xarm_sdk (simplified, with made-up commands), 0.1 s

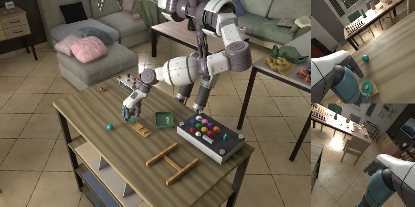R 419 -459 1312, -1 0 -100, 90 -44 -1, 119, tips 21 -14 152, 30 130 154, 6 130 155. L 768 236 946, 1 0 -100, -100 0 -1, 32, tips 21 -22 153, 22 -94 155, 9 -54 92. Base. Camera 1390 1165 1862, -52 -61 -60, -76 65 0
right.set_servo_cartesian([419.1, -459.0, 1312.2, -179.6, 0.0, 64.1])
right.set_gripper_position(850)
right.move_thumb(21.3, -13.6, 151.9)
right.move_index(29.9, 129.6, 153.6)
right.move_middle(5.7, 130.3, 154.5)
left.set_servo_cartesian([768.4, 236.0, 945.8, -179.5, 0.2, -90.0])
left.set_gripper_position(226)
left.move_thumb(21.4, -21.7, 153.3)
left.move_index(21.8, -93.6, 155.2)
left.move_middle(8.9, -53.9, 92.4)
base.move(0.0, 0.0, 0.0)

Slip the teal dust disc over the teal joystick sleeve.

right.set_servo_cartesian([419.1, -458.7, 1312.6, -179.6, 0.0, 64.1])
right.move_index(30.0, 129.5, 153.6)
left.set_servo_cartesian([767.5, 236.6, 942.3, -179.8, -0.2, -90.0])
left.set_gripper_position(227)
left.move_thumb(21.4, -21.8, 153.3)
left.move_middle(8.9, -53.7, 92.2)
base.move(0.0, 0.1, 0.0)
